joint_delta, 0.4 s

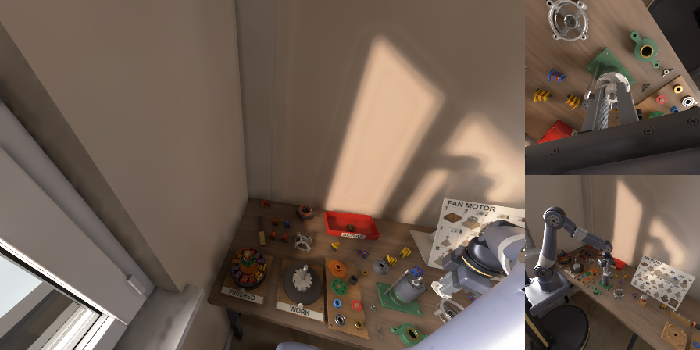R joints 38 27 91 0 62 -107, 393 -259 208, 0 -1 -100, -94 35 0, 15. Torso joints 523. Base. Camera 24 179 764, 77 24 -59, 30 -95 0

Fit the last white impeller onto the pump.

R442511492506496610485 B500500500
